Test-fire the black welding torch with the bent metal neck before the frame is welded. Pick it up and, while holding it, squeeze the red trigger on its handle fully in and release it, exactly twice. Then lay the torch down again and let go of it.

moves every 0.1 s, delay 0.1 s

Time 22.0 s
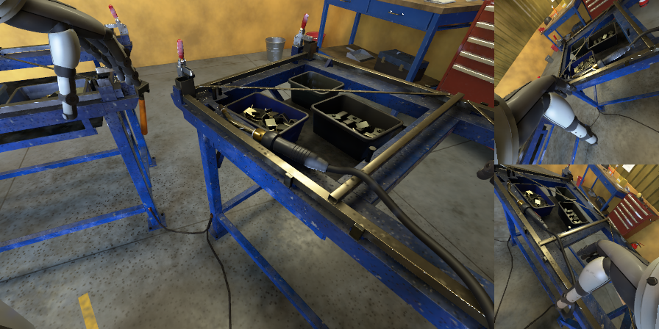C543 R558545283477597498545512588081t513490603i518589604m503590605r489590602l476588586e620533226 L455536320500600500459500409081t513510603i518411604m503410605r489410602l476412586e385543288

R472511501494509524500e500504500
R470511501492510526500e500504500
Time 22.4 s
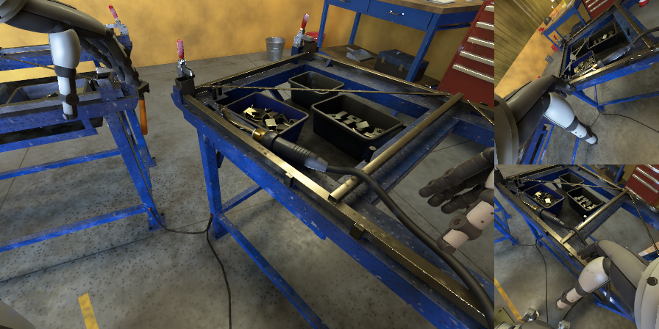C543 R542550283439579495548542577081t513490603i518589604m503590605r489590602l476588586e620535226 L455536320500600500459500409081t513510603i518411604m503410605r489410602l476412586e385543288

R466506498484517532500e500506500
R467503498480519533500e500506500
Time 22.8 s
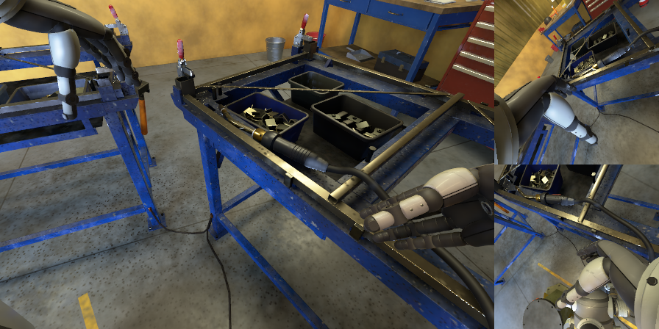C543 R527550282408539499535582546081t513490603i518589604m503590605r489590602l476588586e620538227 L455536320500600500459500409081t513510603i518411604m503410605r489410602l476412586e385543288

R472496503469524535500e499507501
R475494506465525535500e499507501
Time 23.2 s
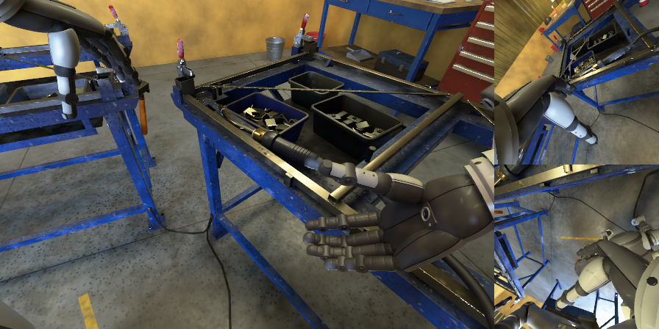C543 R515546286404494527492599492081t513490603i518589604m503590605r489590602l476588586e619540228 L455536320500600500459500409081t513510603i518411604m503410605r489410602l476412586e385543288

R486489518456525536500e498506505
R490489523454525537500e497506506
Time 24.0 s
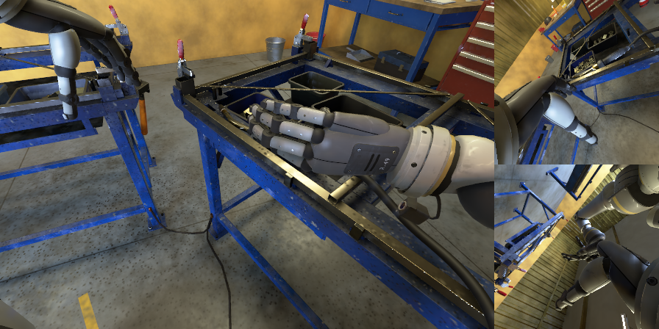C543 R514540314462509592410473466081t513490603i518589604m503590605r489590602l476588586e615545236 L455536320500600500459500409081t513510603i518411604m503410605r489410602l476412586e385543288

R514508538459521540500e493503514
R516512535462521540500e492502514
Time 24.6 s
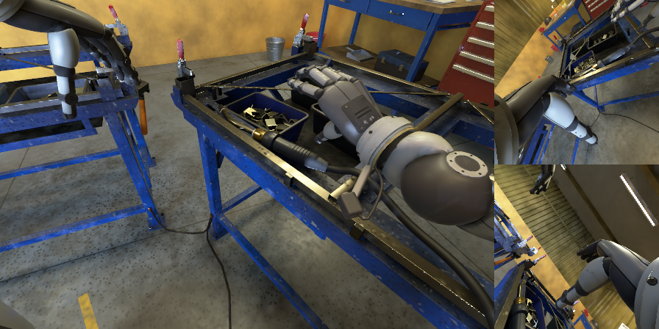C543 R525550333474554580462418543081t513490603i518589604m503590605r489590602l476588586e611546243 L455536320500600500459500409081t513510603i518411604m503410605r489410602l476412586e385543288

R518525517478522529500e492502511
R518525513480522526500e493501510
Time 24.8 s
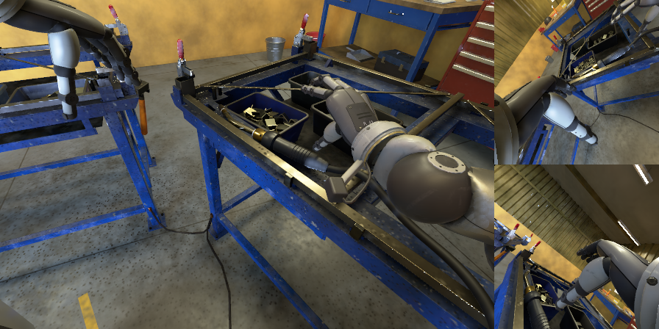C543 R528556337474562574489422562081t513490603i518589604m503590605r489590602l476588586e609546245 L455536320500600500459500409081t513510603i518411604m503410605r489410602l476412586e385543288

R517524510483521523500e493501509
R515521507486519520500e494501508
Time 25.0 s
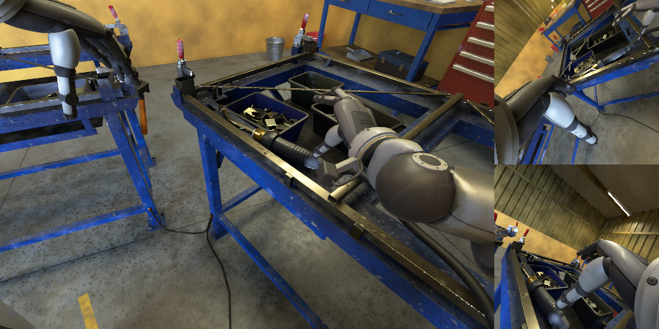C543 R532562339473567569514432572081t513490603i518589604m503590605r489590602l476588586e608547247 L455536320500600500459500409081t513510603i518411604m503410605r489410602l476412586e385543288

R514520504488518517500e495501507
R513518502490516514500e495500506
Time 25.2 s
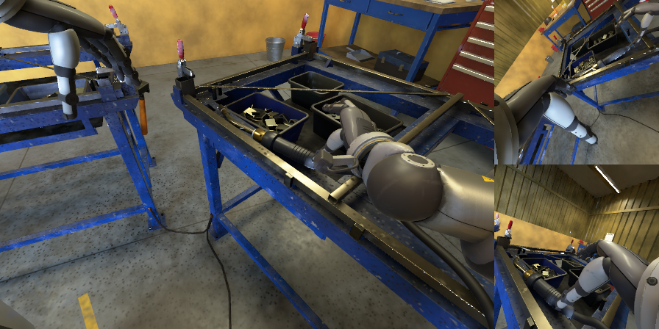C543 R536567340472571565537445575081t513490603i518589604m503590605r489590602l476588586e606547250 L455536320500600500459500409081t513510603i518411604m503410605r489410602l476412586e385543288

R510515501492514512500e496500505
R508512500494512509500e496500505
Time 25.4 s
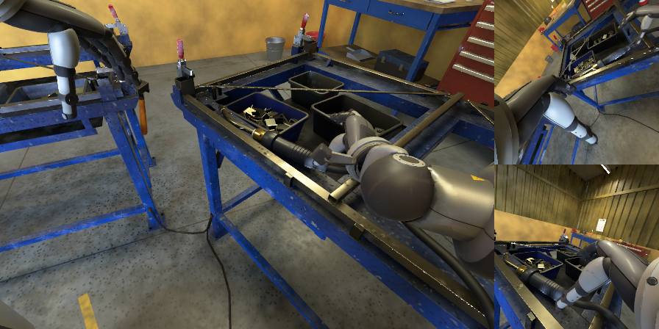C543 R538571341472572564550454573081t513490603i518589604m503590605r489590602l476588586e605547251 L455536320500600500459500409081t513510603i518411604m503410605r489410602l476412586e385543288

R507510499496509506500e497500504
R505506499497506504500e498500502
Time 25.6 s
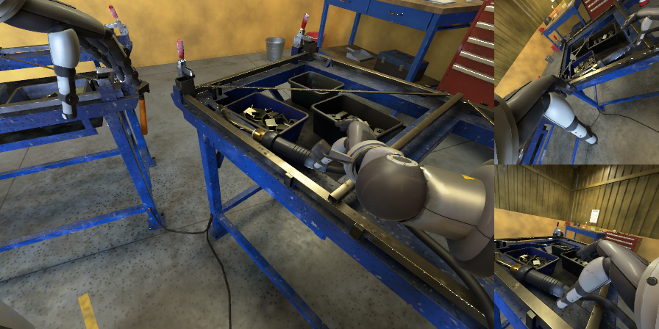C543 R540572341473572563556458571081t513490603i518589604m503590605r489590602l476588586e605547251 L455536320500600500459500409081t513510603i518411604m503410605r489410602l476412586e385543288

R502503499498504503500e499500501
hold
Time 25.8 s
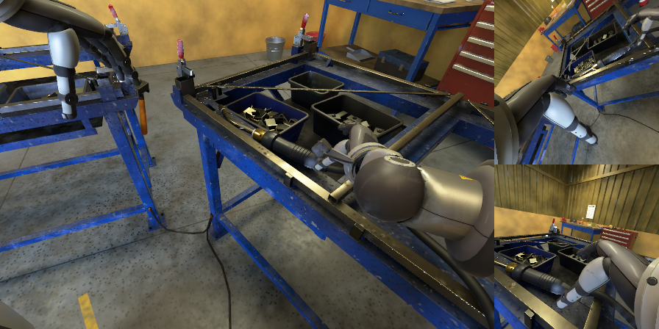C543 R541574340473573563560461570081t513490603i518589604m503590605r489590602l476588586e604547252 L455536320500600500459500409081t513510603i518411604m503410605r489410602l476412586e385543288

R500501500
hold
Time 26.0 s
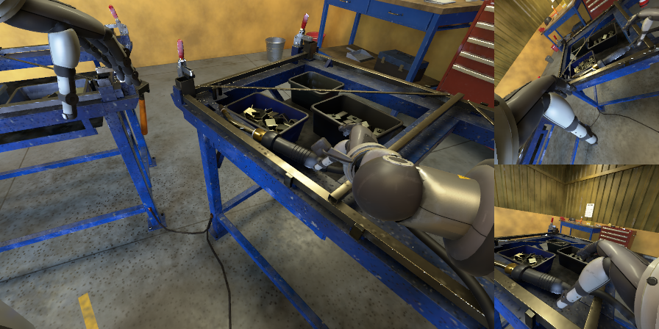C543 R541574340473573563561462570081t513490603i518589604m503590605r489590602l476588586e604547252 L455536320500600500459500409081t513510603i518411604m503410605r489410602l476412586e385543288

hold
R499505505t500502501i500498501m500498500r500498500l500499501
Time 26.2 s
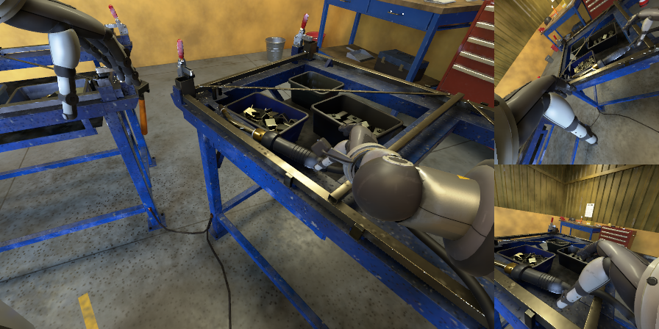C543 R541574340473573563561462570081t513490603i518589604m503590605r489590602l476588586e604548252 L455536320500600500459500409081t513510603i518411604m503410605r489410602l476412586e385543288

R498510511t500505501i500495501m500495500r500495500l500496502
R497516516t500508501i500492501m500492500r500492500l500494503
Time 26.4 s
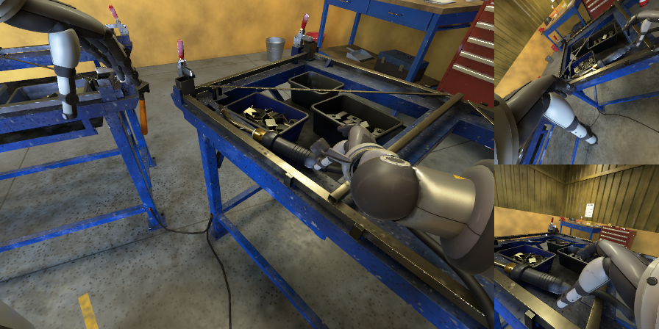C542 R540575342473573563561462570081t513491604i518588605m503589605r490589602l476587586e604548252 L455536320500600500459500409081t513510603i518411604m503410605r489410602l476412586e385543288

R496519518t500509500i500491500m500490500r500490500l500493504
R495520518t500510500i500490500m500489500r500490500e488509510
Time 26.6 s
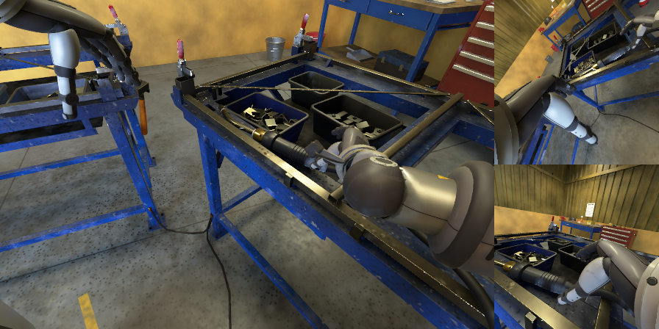C543 R540579345473573563561462570073t513496605i518582606m503583605r490583602l476583588e602550254 L455536320500600500459500409081t513510603i518411604m503410605r489410602l476412586e385543288

R495519519t500510500i500490500m500489500r500490500l501494503e487508510
R496519519t500511500i500495500m500497500r500494500l501494502e487509510
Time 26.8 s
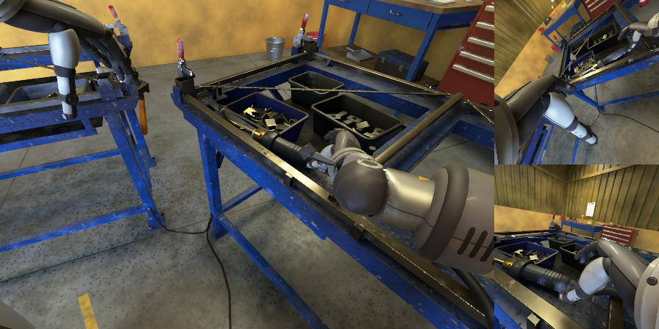C543 R539583349473573563561462570061t513502604i518575605m503576605r490576602l477579590e599552256 L455536320500600500459500409081t513510603i518411604m503410605r489410602l476412586e385543288

R496519518t500501500i500500499m500499500r500499500l500499501e486510509
R495519517t500501500i500499500m500498500r500498500l500498500e486510509
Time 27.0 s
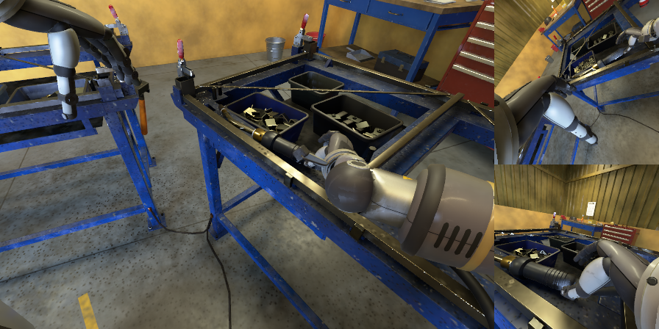C543 R538587353473573563561462570051t513509604i518572605m503573605r490572602l477575592e596554258 L455536320500600500459500409081t513510603i518411604m503410605r489410602l476412586e385543288

R495517515l499500500e486509508
R495513511e489507506
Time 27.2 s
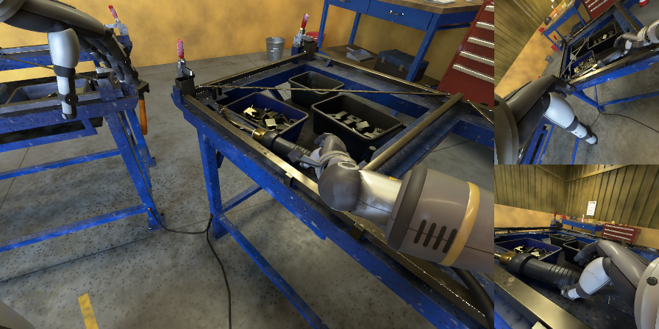C543 R537591357473573563561462570052t513508604i518572605m503572605r490572602l477574592e593556260 L455536320500600500459500409081t513510603i518411604m503410605r489410602l476412586e385543288

R496508508l499501499e492504505
R498507506
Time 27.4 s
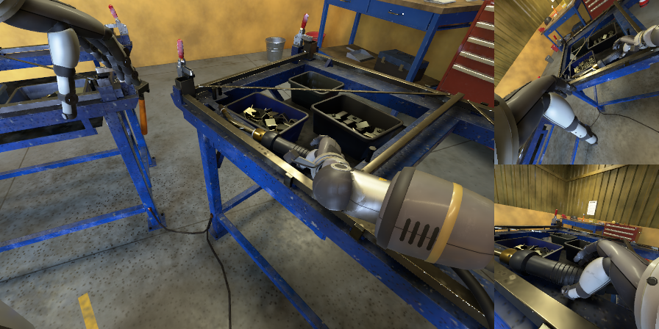C543 R536594359473573563561462570050t513508604i518571605m503571605r490571602l477573592e590558261 L455536320500600500459500409081t513510603i518411604m503410605r489410602l476412586e385543288

R498507506
R499504504l500502499
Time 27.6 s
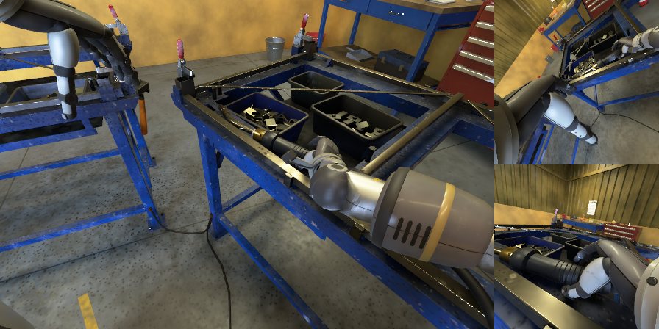C543 R535595360473573563561462570050t513508604i518571605m503571605r490571602l477571593e589558262 L455536320500600500459500409081t513510603i518411604m503410605r489410602l476412586e385543288

hold
Rl500502499
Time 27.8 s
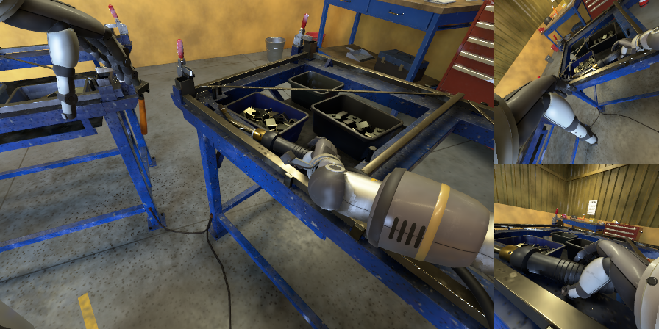C543 R535596361473573563561462570050t513508604i518571605m503571605r490571602l477571593e588559263 L455536320500600500459500409081t513510603i518411604m503410605r489410602l476412586e385543288

R500500500
Rt500502500i500498500m500498500r500498500l499503499
Rt500505500i500495500m500495500r500495500l499501499
Rm500495500r500495500l499501499
Rt500501500i500495500m500495500r500495500l499501499
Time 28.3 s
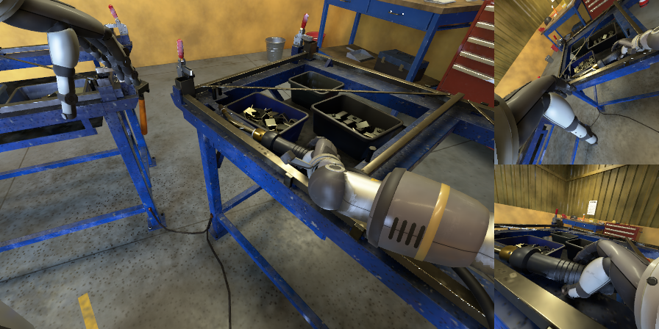C543 R535596361473573563561462570046t513510604i518569605m503569605r490569602l478570593e588559263 L455536320500600500459500409081t513510603i518411604m503410605r489410602l476412586e385543288

Rt500499500i500495500m500495500r500495500l499502498
Ri500495500m500495500r500495500
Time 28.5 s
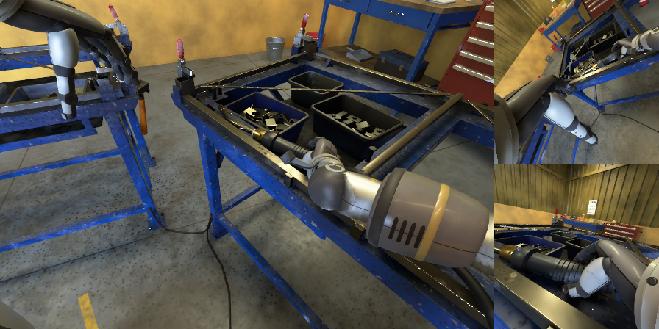C543 R535596361473573563561462570043t513510605i518566605m503566605r490566602l478568593e588559263 L455536320500600500459500409081t513510603i518411604m503410605r489410602l476412586e385543288

Ri500495500m500495500r500495500l500505498
Ri500495500m500495500r500495500l500506499
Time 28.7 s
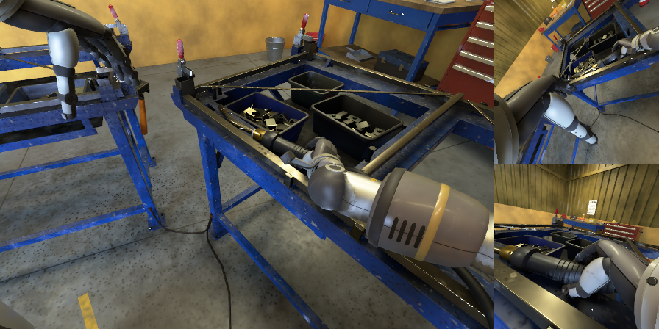C543 R535596361473573563561462570040t513510605i517562605m504562605r490562602l477569592e588559263 L455536320500600500459500409081t513510603i518411604m503410605r489410602l476412586e385543288

Ri500495500m500495500r500495500
Ri500494500m500495500r500495500
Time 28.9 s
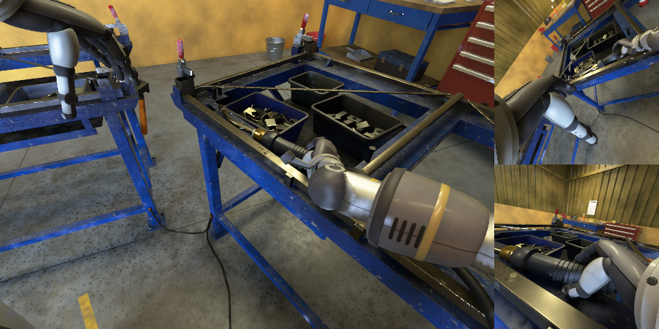C543 R535596361473573563561462570036t513509605i517558605m504558605r490558602l477575591e588559263 L455536320500600500459500409081t513510603i518411604m503410605r489410602l476412586e385543288

Ri500494500m500495500r500495500
Ri500499500m500495500r500495500
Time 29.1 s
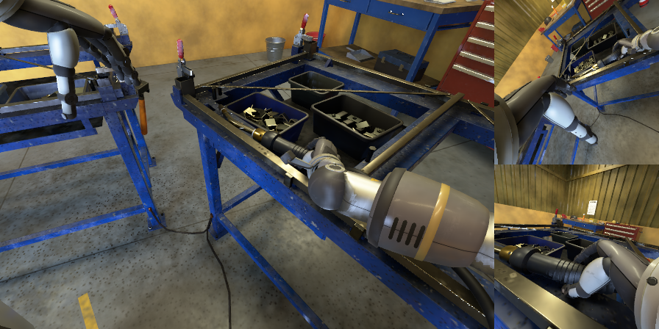C543 R535596361473573563561462570034t513509605i518556606m504555605r490555602l477575591e588559263 L455536320500600500459500409081t513510603i518411604m503410605r489410602l476412586e385543288

Rm500495500r500495500
Rm500495500r500495500
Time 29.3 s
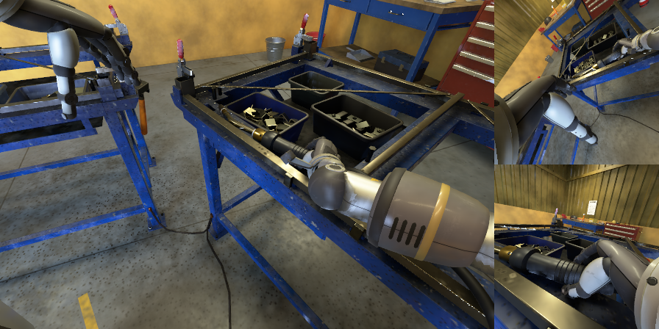C543 R535596361474573563561462570033t513509605i518556606m504553606r490552602l477575591e588559263 L455536320500600500459500409081t513510603i518411604m503410605r489410602l476412586e385543288

Rt500509500i500493499m500498499r500496500l500498501
Rt501521496i500487496m500496497
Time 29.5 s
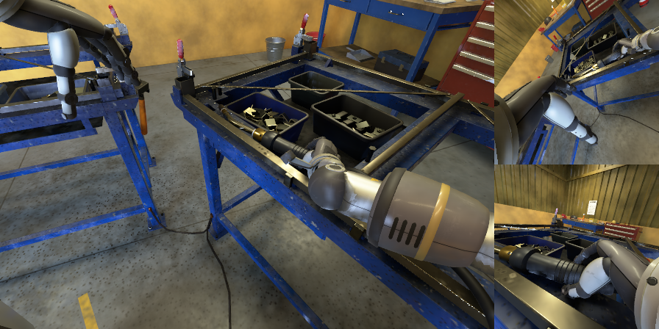C543 R535596361474573563561462570032t513509605i518556606m503552606r490550602l477575591e588559263 L455536320500600500459500409081t513510603i518411604m503410605r489410602l476412586e385543288

Rt502531492i499483494m500493496
Rt502530492i499483494
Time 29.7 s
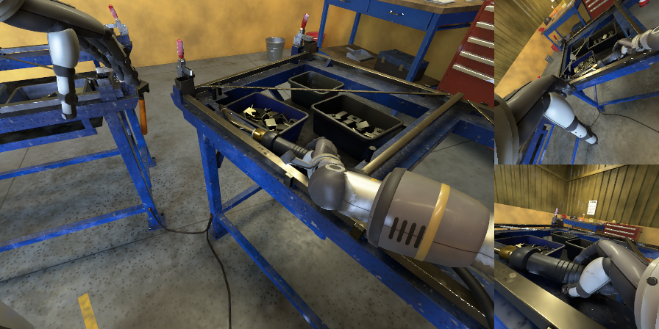C543 R535596361473573563561462570029t513511605i518555606m503551605r490548602l477574592e588559263 L455536320500600500459500409081t513510603i518411604m503410605r489410602l476412586e385543288

R500499500501500499500t502531491i499481493m501491496r500498500
Rt503530492l500501500
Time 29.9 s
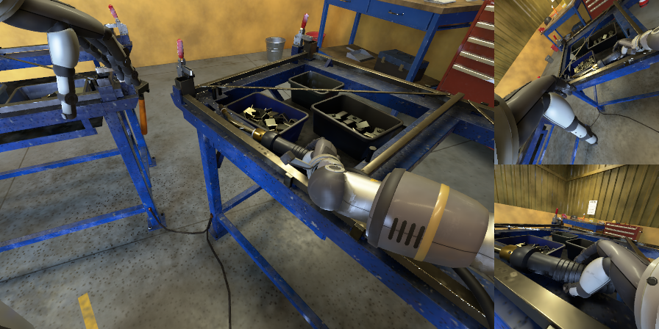C543 R535596361474573563561462570027t512513604i517555606m503551605r490547602l477573592e588559263 L455536320500600500459500409081t513510603i518411604m503410605r489410602l476412586e385543288

R500499500500500500500i500480493r500498500
Rt503531491
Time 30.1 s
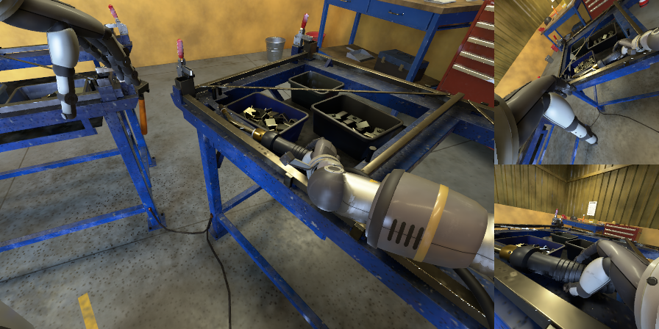C543 R535596361474573564561461569027t512513604i517554606m504551605r490546602l477574592e588559263 L455536320500600500459500409081t513510603i518411604m503410605r489410602l476412586e385543288

Rt504534489i499479492m500490496
Rt504538486i497477490
